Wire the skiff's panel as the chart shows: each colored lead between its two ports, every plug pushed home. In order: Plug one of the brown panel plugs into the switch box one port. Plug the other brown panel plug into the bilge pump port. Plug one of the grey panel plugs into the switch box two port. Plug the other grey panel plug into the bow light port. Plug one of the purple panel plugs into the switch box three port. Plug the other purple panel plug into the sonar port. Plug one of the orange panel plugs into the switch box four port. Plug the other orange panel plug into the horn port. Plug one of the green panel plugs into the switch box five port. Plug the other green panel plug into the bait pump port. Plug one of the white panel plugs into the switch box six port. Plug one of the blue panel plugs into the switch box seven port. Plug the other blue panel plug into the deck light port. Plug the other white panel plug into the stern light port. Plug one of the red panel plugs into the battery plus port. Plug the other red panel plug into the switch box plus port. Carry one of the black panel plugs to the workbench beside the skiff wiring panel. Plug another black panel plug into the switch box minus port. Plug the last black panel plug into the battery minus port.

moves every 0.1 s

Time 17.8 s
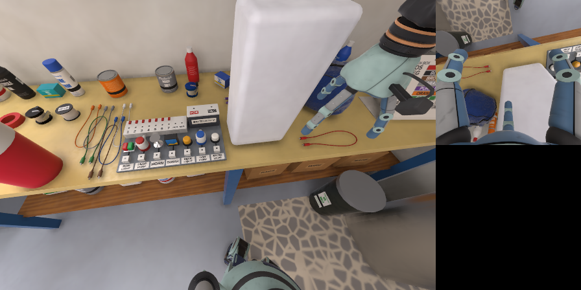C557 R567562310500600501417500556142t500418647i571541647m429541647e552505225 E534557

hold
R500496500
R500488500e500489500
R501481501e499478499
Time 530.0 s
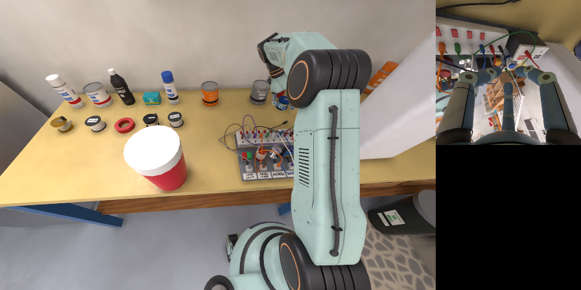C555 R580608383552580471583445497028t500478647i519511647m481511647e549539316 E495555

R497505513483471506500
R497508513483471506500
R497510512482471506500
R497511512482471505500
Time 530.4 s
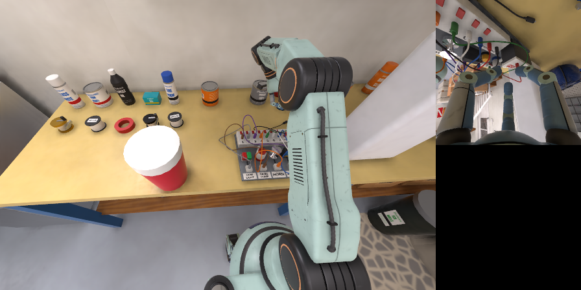C555 R579611388557578474578459547028t500478647i519511647m481511647e547544320 E495555

R497511512482471505500
R497512511481472505500
R497512510481472504500
R497512510480472504500
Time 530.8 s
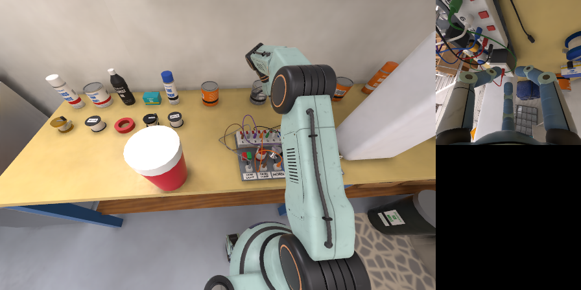C555 R577616393562575478552482584028t500478647i519511647m481511647e545549323 E495555

R497512510480472504500
R497513510480473503500
R498512510479473503500
R498513510479473503500
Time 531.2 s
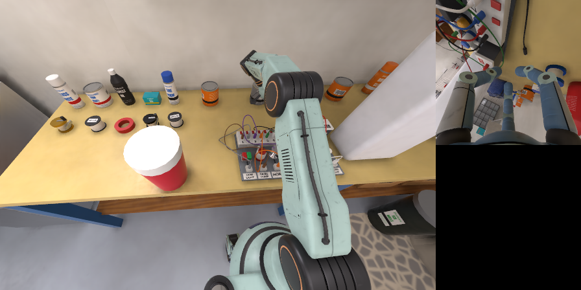C555 R576621398567572481513513598028t500478647i519511647m481511647e543554326 E495555

R498513510478474502500
R497513509478474502500
R497513509478474502500
R497513509477474502500
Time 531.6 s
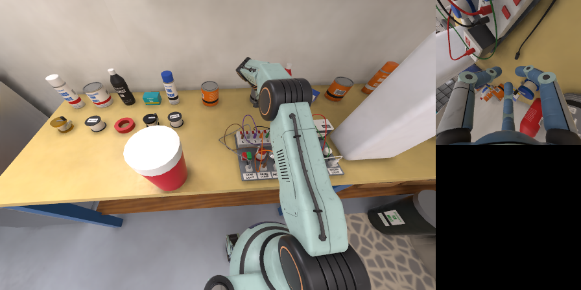C555 R576626402571569485475545586028t500478647i519511647m481511647e541560328 E495555

R498513509477475501500
R498514509477475501500
R498514508476475501500
R498514507476476500500
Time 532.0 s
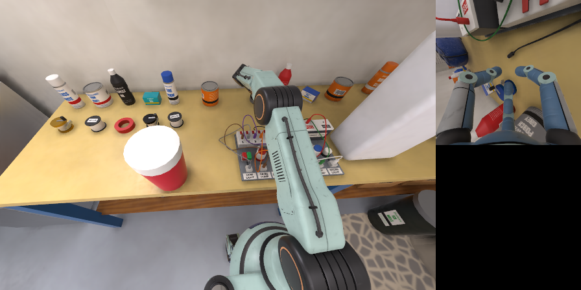C555 R575632406575566489447569550028t500478647i519511647m481511647e539566330 E495555

R498513506478478500500
R498511506481481500500
R499509503486486500500
R499506502492491499500
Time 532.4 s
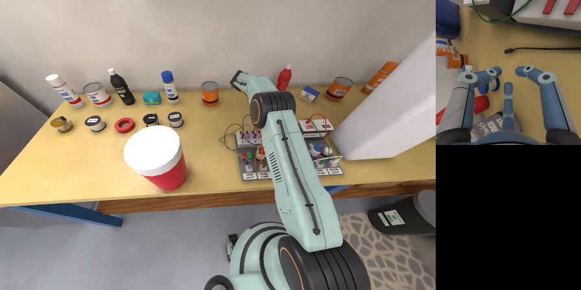C555 R574637408577563492438578512028t500478647i519511647m481511647e538571332 E495555

R500502501496496499500
R500501500
hold
hold
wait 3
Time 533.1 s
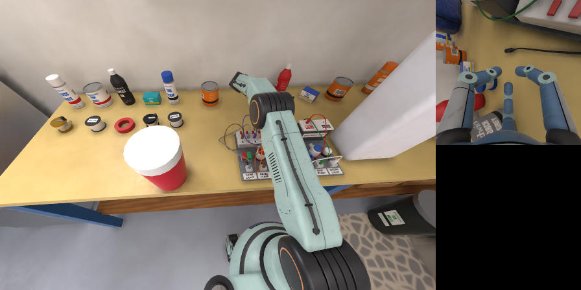C555 R574638408578562492439579507028t500478647i519511647m481511647e537571332 E495555

R506498499499496504500
R513497497497492509500
R523497495495488515500
R531501494494484519500
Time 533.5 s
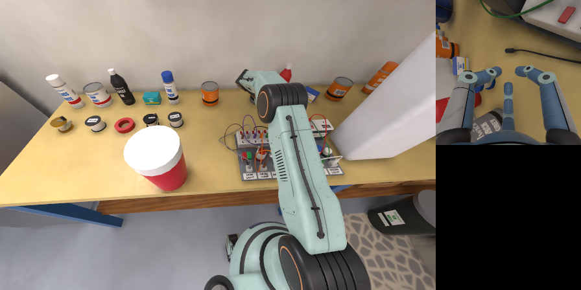C555 R580637408571571498429570496028t500478647i519511647m481511647e543561329 E495555

R534505493495481520500
R534509493495479520500
R533512493496478520500
R531515494498479519500
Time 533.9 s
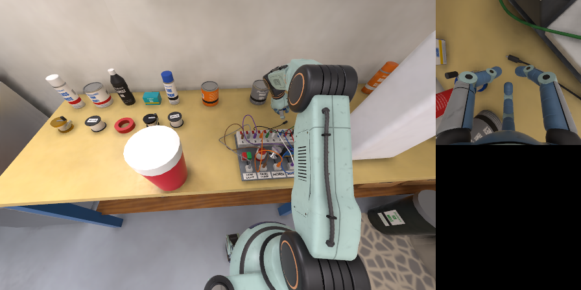C555 R593642405546588510417546468028t500478647i519511647m481511647e557547322 E495555

R525519495499481516500
R518522497500485512500
R509520499500492507500
R503517500500497503500
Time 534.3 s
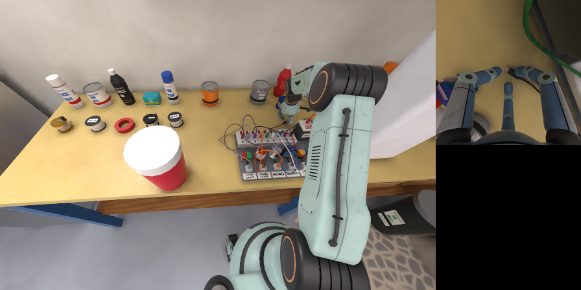C555 R601650404526595517419531450028t500478647i519511647m481511647e567547320 E495555

R500513500
R500509499
R500505500
R500506500
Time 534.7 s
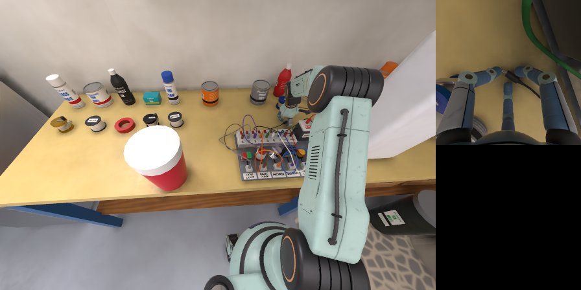C555 R601654404526595517420531449027t500478647i519510646m481510646e568549321 E495555

hold
hold
Ri500503501m500503501
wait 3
R500504500i500504501m500504501
hold
hold
Ri488494497m512494497
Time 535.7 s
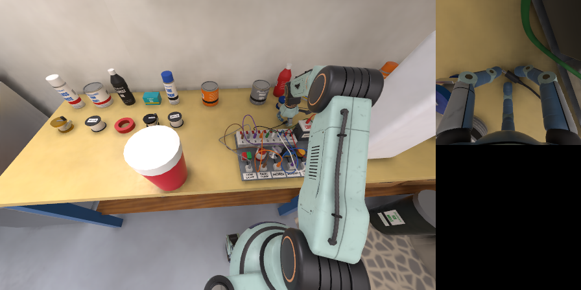C555 R601654404526595517420531449027t500478647i519510646m481510646e567549321 E495555

Ri487494496m513494496
Ri489495497
Ri496500500m504500500
R500501500i496502500m503502500
hold
Ri497502500
hold
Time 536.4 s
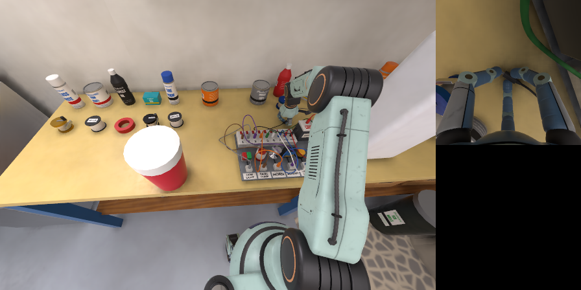C555 R601654404526595517420531449017t500478647i513506645m487506645e567549321 E495555

hold
R500502500500500500500i483492490m517492490
hold
Ri484493490m516493490
Ri485497492m515497492
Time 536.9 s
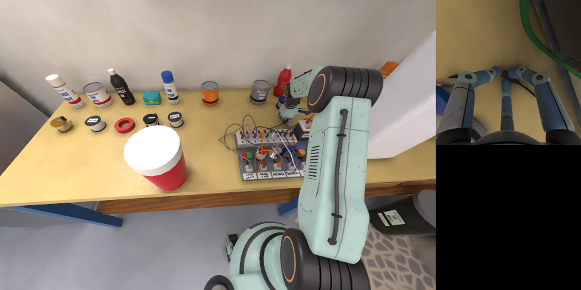C555 R601655404526595517420531449015t500477647i512501644m488502644e567549321 E495555

Ri486499493m515499493
hold
Ri486500493
hold
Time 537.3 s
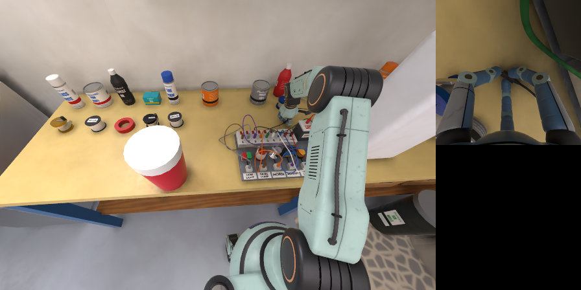C555 R601655404526595517420531449015t500477647i512502644m488502644e567549321 E495555

hold
R500499500
R500498500
R500495500
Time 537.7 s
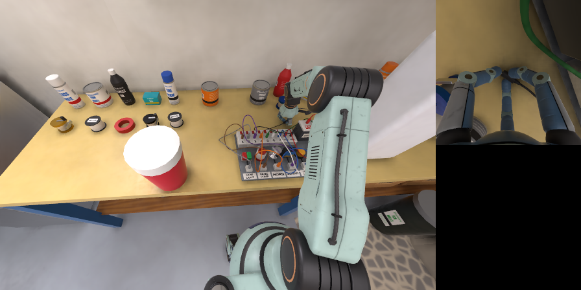C555 R601654404526595517420531449015t500477647i512502644m488502644e567549321 E495555

R500491500
R500487502500502500500
R500486505500506500500
R499491510500511500500
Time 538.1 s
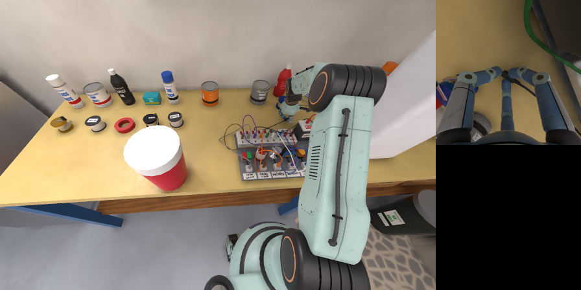C555 R601649405526595516418531453015t500478647i512502644m488502644e567547320 E495555

R499498514500515500500
R499506515500516500500
R499512513500515500500
R499513508500511500500
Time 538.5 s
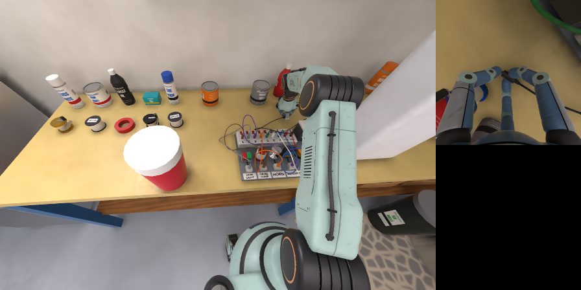C555 R600651410529595510409531472015t500478647i512502644m488502644e566557326 E495555

R500510504500505500500
R500506501500502500500
R500504500
R500502500
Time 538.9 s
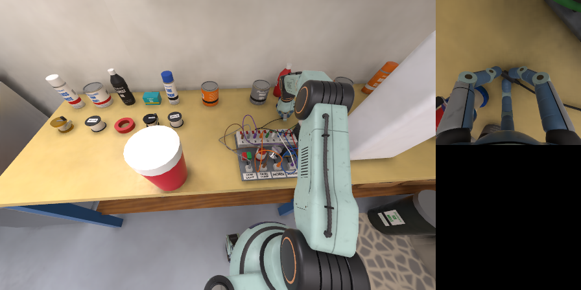C555 R600654411529595508407530477015t500478647i512502644m488502644e566561328 E495555

hold
hold
Ri493499497m508499497
Ri499500500m501500500
Rt500498500i502501500m498501500
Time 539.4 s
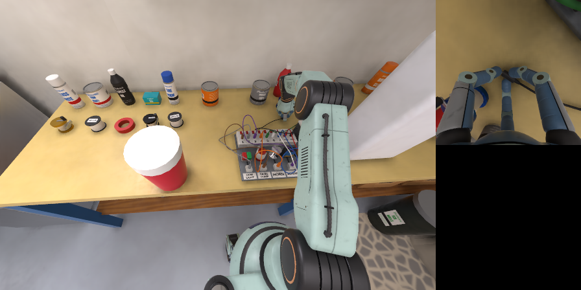C555 R600654411529595508408530477016t500478647i513502645m487503645e566561328 E495555

Rt500497500
R500498500
R500494500t500501500
R500489500500500499500
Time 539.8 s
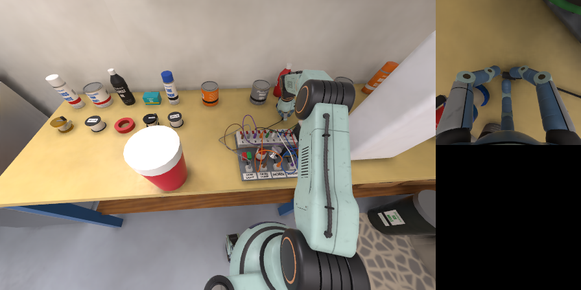C555 R600653411529595508408531477019t500476647i514503644m486503645e566560327 E495555

R499485499500500498500i504505501m496505501
R494481498501500494500t500501500i504506502m495506502
R487479496503500489500t500501500i504506502m496506502
R476483493505500481500i503504501m497504501
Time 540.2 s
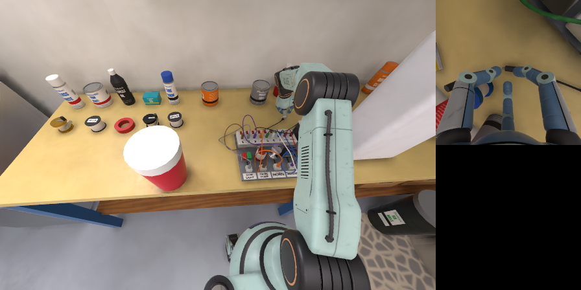C555 R597644410541590511412543479025t500477647i518509646m482509646e562553325 E495555

R468489491506500475500
R464497491506500473500
R467503492506500474500
R476506495505500480500
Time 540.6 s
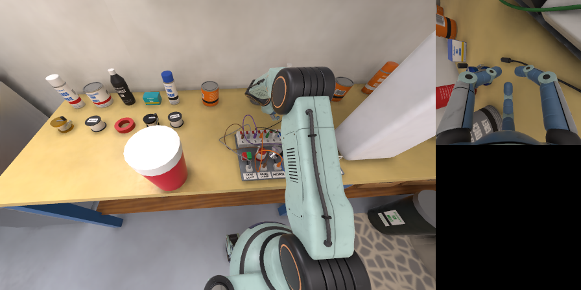C555 R584643407571568519434573484027t500478647i519510646m481511646e546550323 E495555

R485506497504500487500
R494504498502500494500
hold
hold
hold
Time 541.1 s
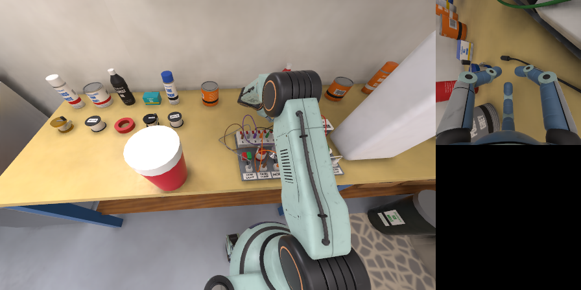C555 R581644406576561520440579486028t500478647i519510646m481511646e541553325 E495555

hold
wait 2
R503501501499497501500
R507502501499493501500
R512503500498489502500
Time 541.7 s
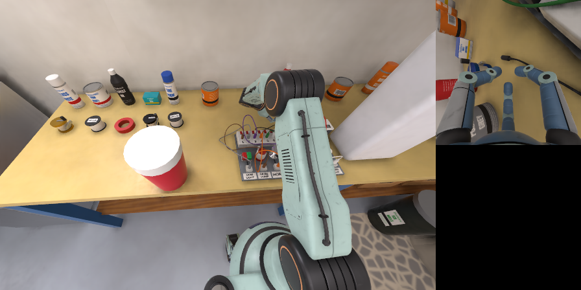C555 R583645406575562523440578482028t500478647i519510646m481511646e543551324 E495555

R515504500498485504500
R518504500498483505500
R518504500498483504500
R518505501497482504500
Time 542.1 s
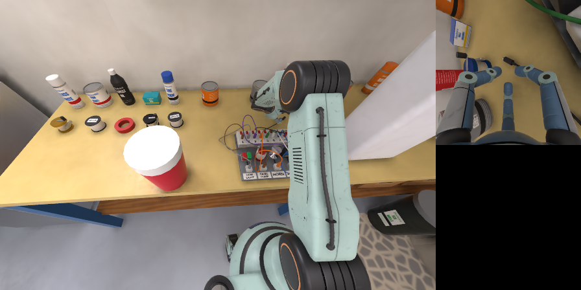C555 R590646407564567538443574466028t500478647i519510646m481511646e550545320 E495555

R517505501497483504500
R515507501498486504500
R512511501499489503500
R508513501499493502500
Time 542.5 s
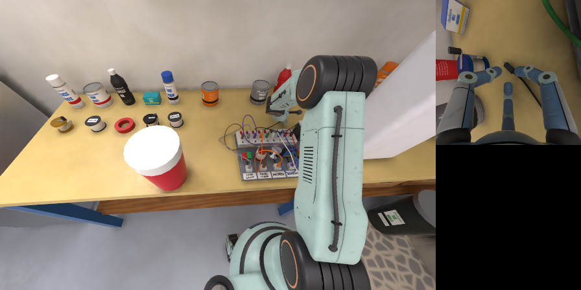C555 R596650408551571548448570451028t500478647i519510646m481511646e557542318 E495555

R504513501
R501511501
R500508501
R500506500i500502501m499502501
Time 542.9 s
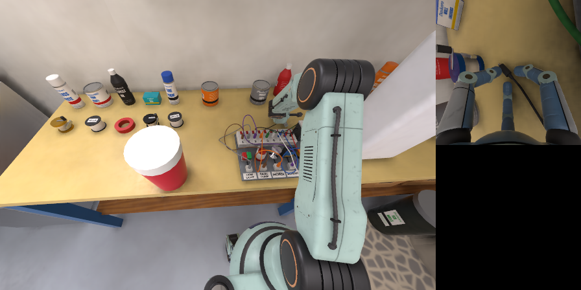C555 R597654408549572549449570450026t500478647i519508645m482508645e559544320 E495555

R500506501i500504502m499504502
Ri500505502m499505502
Ri500506502m499507502
Ri500507503m498508503
Ri500508503
Rt500503500i490499501m509498501
R501506501i482494491m517493491
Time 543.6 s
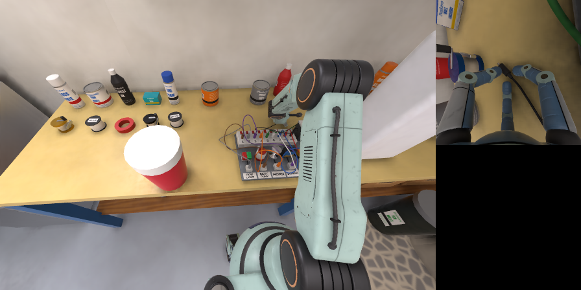C555 R597654408549572549449570450023t500478647i518506646m483506646e558544320 E495555

hold
Ri492497494m508497494
Ri494501498m507500497
Rt500501500i492500497m509499496
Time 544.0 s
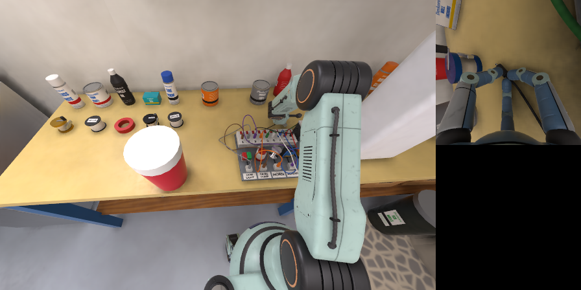C555 R597656408549572549449570450009t500480647i509502642m491502642e558545320 E495555

Ri491500496m510498495
Rt500502499
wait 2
Rt500507500i484494489m516494489
Rt500510500
Rt500514499
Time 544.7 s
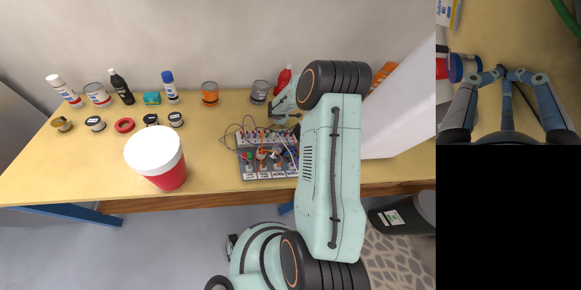C555 R597655408550572549449570450005t500483648i507501641m493501641e558545320 E495555

Rt500515496
Rt500515494
R500503500t500514492
Rt500509493
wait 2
Rt500499500
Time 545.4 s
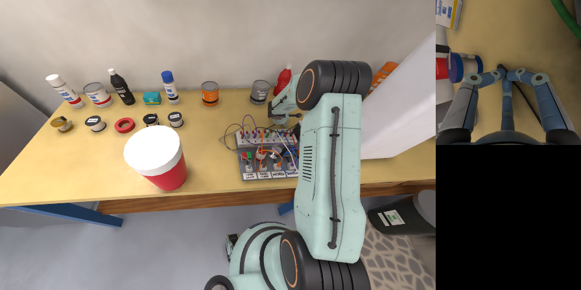C555 R597655408550572549449570450004t500484646i507501641m493501641e558545320 E495555

Rt500498501
Rt500498501
Rm515496490
R501500500t500501500
R501498500t500503500i485497491
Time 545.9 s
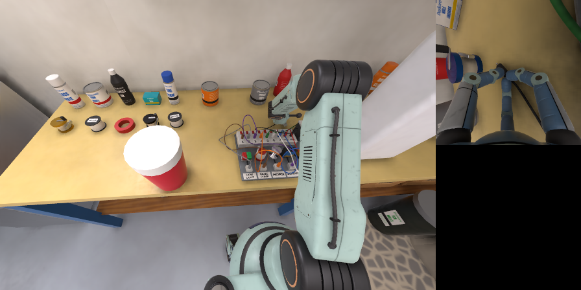C555 R597655408550572549449570450005t500483647i507500641m493500641e558545320 E495555

R500493500
R500487500501501501500
R500478500503504502500
R501470500506508503500
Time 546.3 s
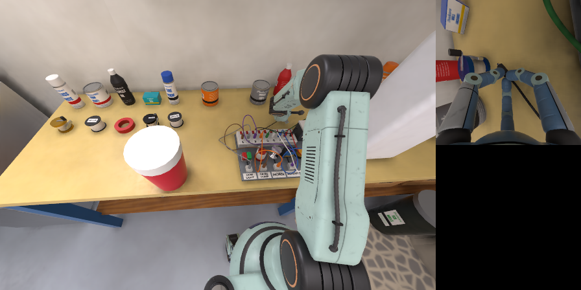C555 R597648408550571549445570454004t500484648i507500641m493500641e558542318 E495555

R500463499511514506500
R501458498515520508500
R502458498518523509500
R503461498519525511500
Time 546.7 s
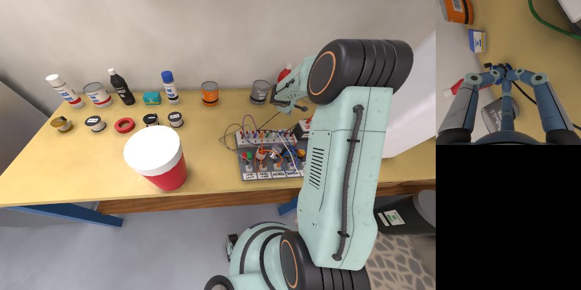C555 R597630407556566550428569490004t500484648i507500641m493500641e556533311 E495555

R504466498519525511500
R505470498520526511500
R505475498520526512500
R505477498519525512500
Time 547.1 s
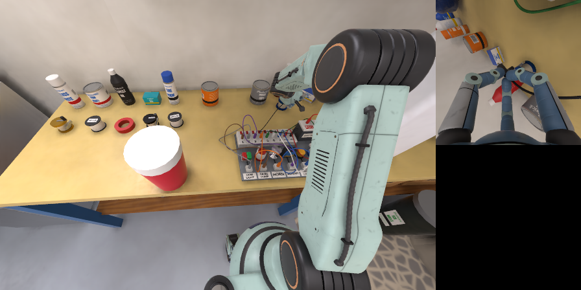C555 R600617406563563546422550539004t500484648i507500641m493500641e555529306 E495555

R505479498519525511500
R506480498520525511500
R506481498520525511500
R506482498520525511500
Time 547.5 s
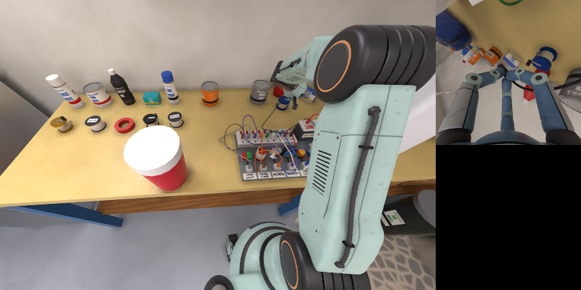C555 R602608405569561539439520576004t500484648i507500641m493500641e554527305 E495555

R506482498521525511500
R507483497521526511500
R508484497520525510500
R508484497520525510500
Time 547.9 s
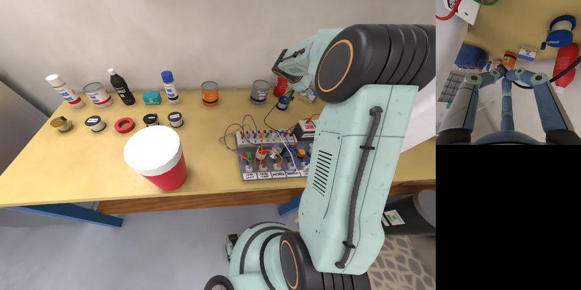C555 R606601403572562532471485595004t500484648i507500641m493500641e554527304 E495555

R507485497521526510500
R507486496521526509500
R508488496520525509500
R509489495520526509500
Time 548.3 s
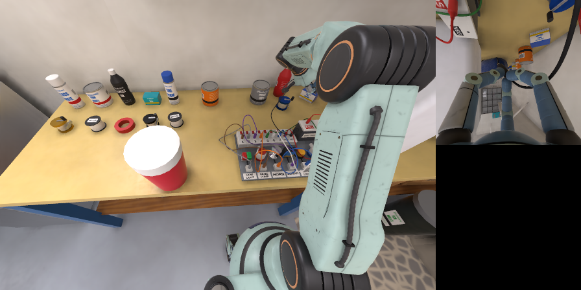C555 R609595401573564523513454588004t500484648i507500641m493500641e555527305 E495555

R510490494520526509500
R510491494520526508500
R511492493520527508500
R511494492519528507500
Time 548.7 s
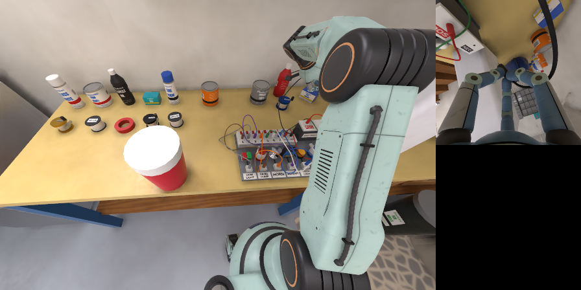C555 R613591398572568513550436558004t500484648i507500641m493500641e557528306 E495555

R512496490518528507500
R513498489518528507500
R515501488517529506500
R516505486515530506500
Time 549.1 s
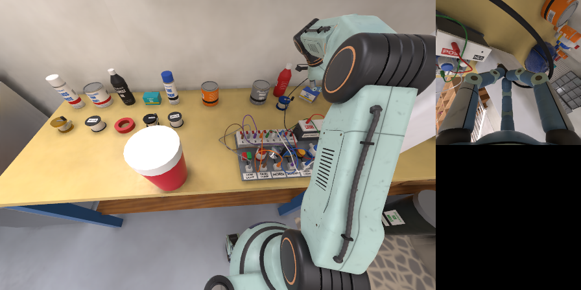C555 R619591393568573501572432512004t500484648i507500641m493500641e560530308 E495555

R518511484514530505500
R519518483512530504500
R519527482507527504500
R518535483502521503500
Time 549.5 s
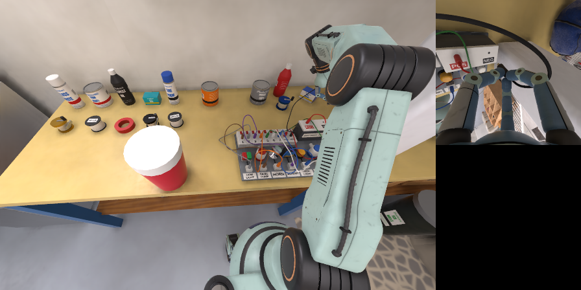C555 R627601385560578484573438472004t500484648i507500641m493500641e566535311 E495555

R516537486499514502500
R512534488497508502500
R507524492496504502500
R503514496
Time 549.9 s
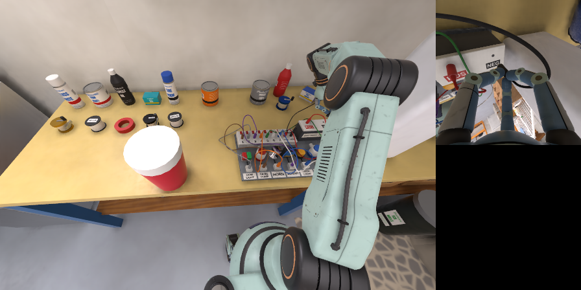C555 R631614380556579475571439466004t500484648i507500641m493500641e571542315 E495555

R501506498499500500500
hold
hold
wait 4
R499504502500500498500
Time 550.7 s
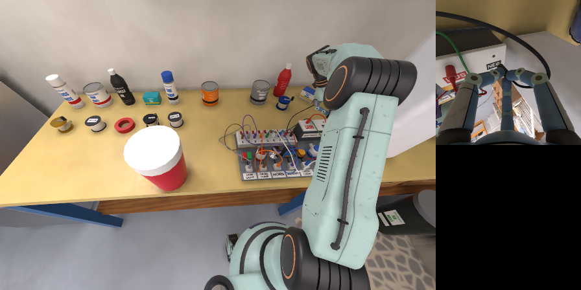C555 R632615380556579474571438467004t500484648i507500641m493500641e571542316 E495555

R498509504499500496500
R497513504498500496500
R498513503499500496500
R499509501499500497500
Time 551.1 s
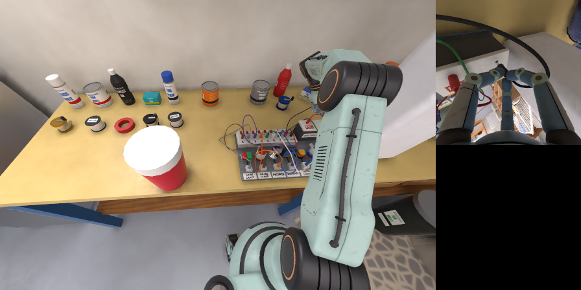C555 R631619381560575473568434468004t500484648i507500641m493500641e570545318 E495555

R501505499
R501503498
R501502497
R501502498
